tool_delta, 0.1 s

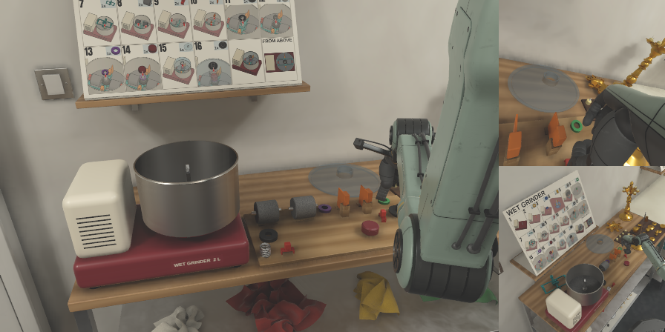R 342 489 851, -10 99 13, 49 -7 87, 18, tips 22 30 128, 23 81 129, 8 52 89, -13 48 79. Base. Camera 562, -1 43 90, 100 3 0

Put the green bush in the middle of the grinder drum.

R489537528502502504504t500498501i499503501m500501500r500500501 B500500500
